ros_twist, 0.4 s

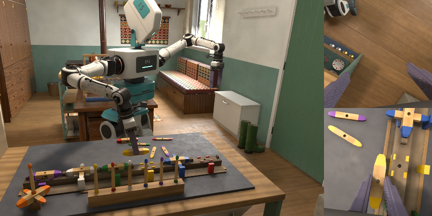R 463 -465 106, 14 18 -97, 78 -63 -1, 26. L 440 419 259, 0 0 -100, 0 100 0, 128. Base. Camera 1126 -1214 630, -55 78 -31, 81 58 3

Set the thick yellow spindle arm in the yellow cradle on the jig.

right_twist: {linear: {x: 0.011, y: -0.011, z: -0.001}, angular: {x: 0.00, y: 0.00, z: 0.00}}
right_gripper: {position: 0.000}
left_twist: {linear: {x: 0.000, y: 0.000, z: 0.000}, angular: {x: 0.00, y: 0.00, z: 0.00}}
left_gripper: {position: 0.128}
cmd_vel: {linear: {x: 0.000, y: 0.000}, angular: {z: 0.000}}
